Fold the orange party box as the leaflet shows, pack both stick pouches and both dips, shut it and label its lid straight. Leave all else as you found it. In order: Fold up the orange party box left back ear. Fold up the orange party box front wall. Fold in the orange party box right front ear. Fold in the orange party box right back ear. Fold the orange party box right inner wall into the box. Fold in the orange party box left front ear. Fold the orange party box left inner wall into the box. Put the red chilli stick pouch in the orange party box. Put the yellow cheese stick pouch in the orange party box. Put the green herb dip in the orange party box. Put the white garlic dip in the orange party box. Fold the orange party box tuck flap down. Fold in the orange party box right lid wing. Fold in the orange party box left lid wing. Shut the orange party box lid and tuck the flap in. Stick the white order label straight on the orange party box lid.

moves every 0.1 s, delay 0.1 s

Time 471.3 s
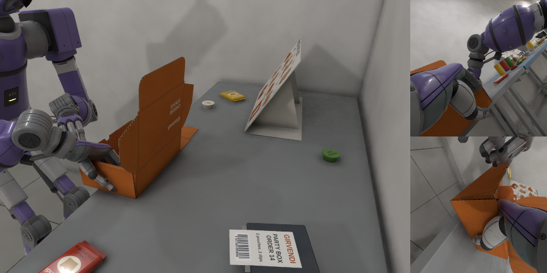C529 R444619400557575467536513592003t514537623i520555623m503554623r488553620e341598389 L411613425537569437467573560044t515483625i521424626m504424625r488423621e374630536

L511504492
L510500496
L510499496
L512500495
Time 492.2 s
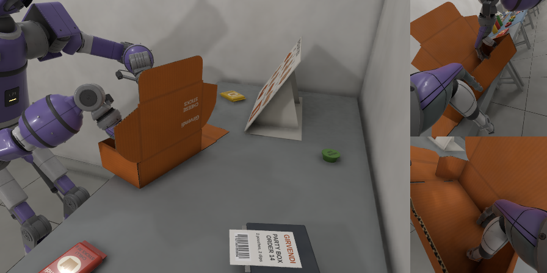C529 R454620425498600500598502482059t515510624i521584626m504583625r487585621e365599406 L454613482510597477461525589088t515508624i521426629m504385624r487385619e416580585

Li500495499
Rm501502500 Li500495499
Li501495499
Ri500501500 Li501495499m500501501
R498505498500498502500m500502501 L495501498500498500500i501495499
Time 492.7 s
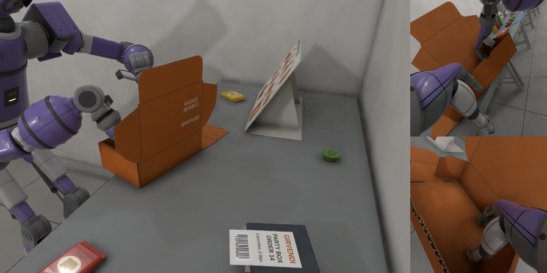C529 R454620425500600500598501482059t515510624i521584625m504584625r487585621e365600406 L454613482510597477461525589088t515508624i522425629m504385624r487385619e416580585

R497505495500495502500 L486501496500495500500i500495499m500502501
R496505493500493502500 L480501494500493500500i500495499
R496505492500493502500 L479501493500493500500i500496499m502504501
R496505492500493502500 L480501492500493500500i500496499m503504501
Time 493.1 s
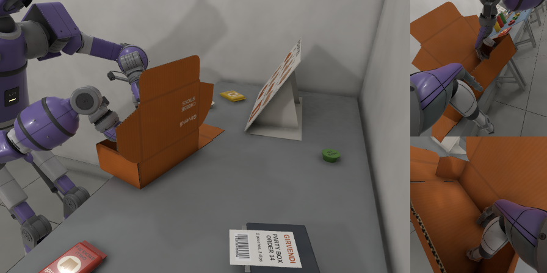C529 R454620423500600500599501490059t515510624i521584625m505584625r487585621e364600405 L448613481512597478454525585089t515508624i521425629m503384624r487385619e415582585

R497505492500493502500m499503501 L481501492500493500500i500496499m504505501e501510492
R497505491500493502500 L482500491500493500500i500495499
R496505491500493502500i499502500 L482500490501493500500i501495499m503503500
R496505492500493502500 L482501490501493500500i501495499m501501500
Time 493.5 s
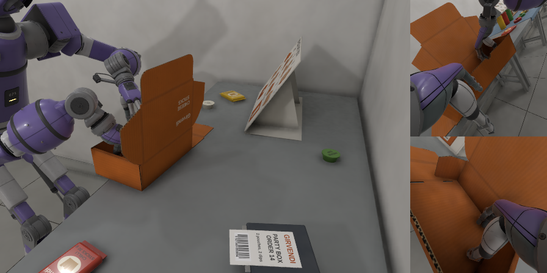C529 R452620420499600500600501502060t515510624i521584625m504584625r487585621e361599402 L439613477515597479444525579087t515508624i521426629m506387624r487385619e416589580

R497505492500493502500m499503501 L482501490500493500500i501495499m499499500
R497505492500493502500 L482501489500493500500i500495499m496497500
R496505492500493502500 L483500489500493500500i500495499m495496500
R497505494500495502500 L488500492501496500500i500495499m496497500
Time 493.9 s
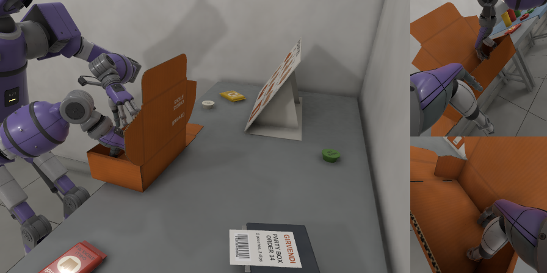C529 R451620418500600500599500512061t515510624i521586625m504585625r487585621e360598399 L432613473517597481436525572089t515508624i521425629m502384624r487385619e416596571

Li500495499m499499500
Ri500499500 L500500499500500500500i500495499m503502501
Li500496499m507506501
Li501496499m509508501
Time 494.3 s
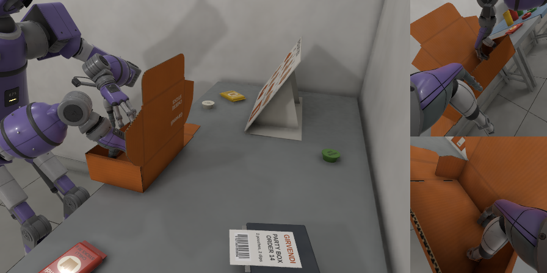C529 R451620417500600500599500515061t515510624i521585625m504585625r487585621e359598399 L431613472517597481434525571089t515508624i521425629m503383624r487385619e416598569

R499506499 L501495499i501496499m509508501
R499507499m499502502 L502486499501501500500i501495499m506507500
R499508499i501499501 L503482502501506500500i500495499m500503500
R499509499e500498499 L504482505500512500500i500495499m494499500
